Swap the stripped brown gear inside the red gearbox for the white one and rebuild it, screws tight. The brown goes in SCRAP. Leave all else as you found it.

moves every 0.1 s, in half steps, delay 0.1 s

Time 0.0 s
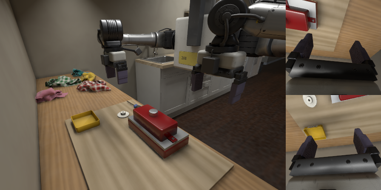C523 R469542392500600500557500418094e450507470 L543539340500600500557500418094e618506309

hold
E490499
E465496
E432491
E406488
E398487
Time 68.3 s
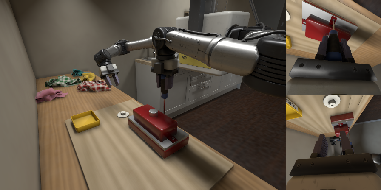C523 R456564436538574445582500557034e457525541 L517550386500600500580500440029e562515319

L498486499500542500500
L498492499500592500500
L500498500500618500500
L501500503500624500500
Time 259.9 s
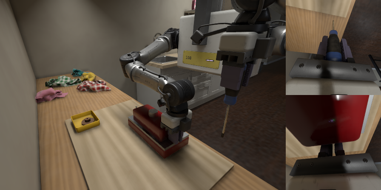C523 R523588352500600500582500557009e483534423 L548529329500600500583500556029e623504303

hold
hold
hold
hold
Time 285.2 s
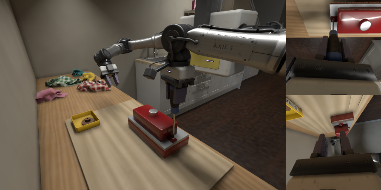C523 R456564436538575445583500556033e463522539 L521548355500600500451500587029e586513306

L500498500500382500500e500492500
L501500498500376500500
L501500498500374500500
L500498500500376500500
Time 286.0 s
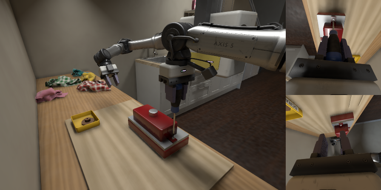C523 R456563436538575445583500556033e463522539 L522548355500600500422500437029e587512306

L499500502500374500500
L499500502500376500500e500492500
L500500500500376500500
L500498500500374500500
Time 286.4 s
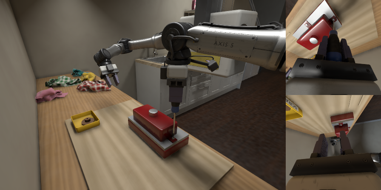C523 R456563436538575445583500556033e463521539 L521548355500600500499500400029e587511306

L500502500500374500500
L500500500500376500500
L500500500500376500500e500494500
L500498500500374500500
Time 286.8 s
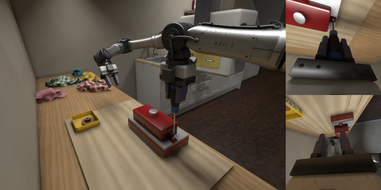C523 R456564436538575445583500556033e463521539 L521548355500600500576500435029e586511306

L500498500500374500500
L500500500500376500500
L500502500500376500500e498494499
L498506499500382500500
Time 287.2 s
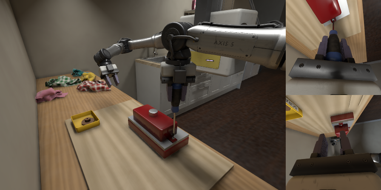C523 R456564436538575445583500556033e463521539 L521548355500600500598500518029e586510306

L498510499500424500500
L500514500500470500500
hold
hold
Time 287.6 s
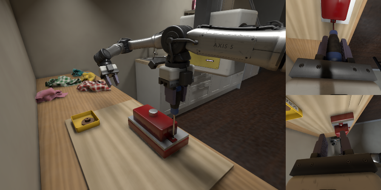C523 R456563436538575445583500556033e463521539 L521550355500600500587500550029e587511306

L502506501500548500500
L502506501500598500500
L502506501500624500500e500500500
L502506501500626500500
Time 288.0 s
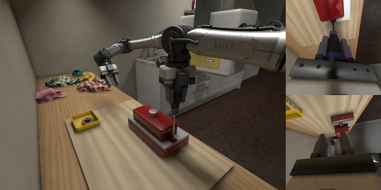C523 R456564436538575445583500556033e463522539 L521550355500600500600500499029e587511306

L502506501500628500500
L502506501500628500500
L500506500500628500500
L500506500500626500500e500498500
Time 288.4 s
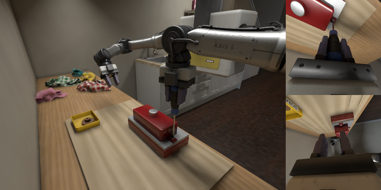C523 R456563436538575445583500556033e463522539 L521550355500600500563500422029e587512306

L500506500500628500500
L500506500500628500500
L500506500500628500500
L502506501500626500500
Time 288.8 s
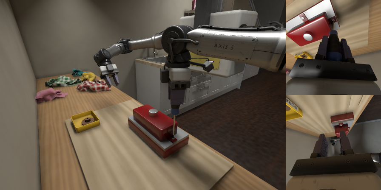C523 R456564436538575445583500556033e463522539 L521550355500600500479500402029e587512306

L502506501500626500500e500500500
L500506500500628500500
L500506500500628500500
L500506500500628500500
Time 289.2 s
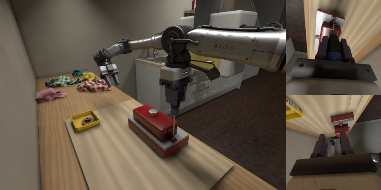C523 R456563436538575445583500556033e463522539 L521550354500600500412500453029e587512306

L500506500500628500500e500498500
L500506500500626500500
L502506501500626500500
L502506501500628500500
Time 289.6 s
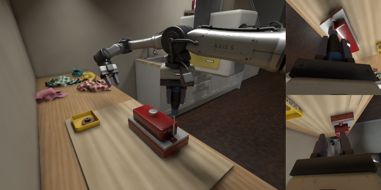C523 R456564436538575445583500556033e463522539 L521550354500600500408500538029e587512306

L499506502500628500500
L499504502500620500500e497500501
L500496500500578500500
L502488501500526500500
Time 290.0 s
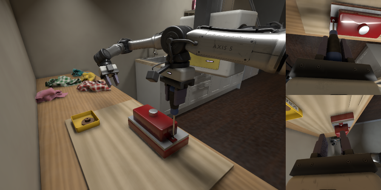C523 R456564436538575445583500556033e463522539 L521550355500600500460500591029e586512306

L502486501500458500500
L500492500500408500500
L499498497500380500500
L501500498500376500500
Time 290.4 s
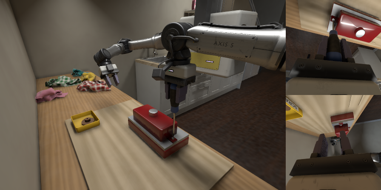C523 R456563436538575445583500556033e463522539 L521548355500600500420500560029e587511306

L500500500500376500500e504490497
L500500500500376500500
L500498500500374500500
L502500501500374500500
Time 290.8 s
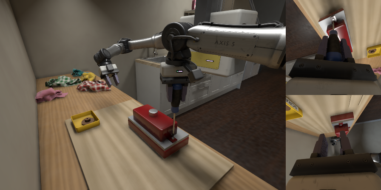C523 R456564436538575445583500556033e463522539 L521549354500600500403500477029e587510306

L502500501500376500500
L500500500500376500500
L500500500500374500500e498494499
L499500502501374498500
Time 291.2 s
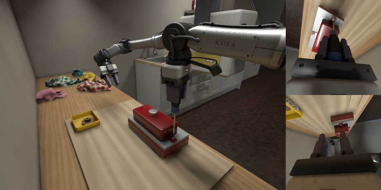C523 R456563436538575445583500556033e463522539 L521548354500600500457500410029e587510306

L499500502501376498500
L500498500500376500500e503494499
L500498500500376500500
L500498500500374500500
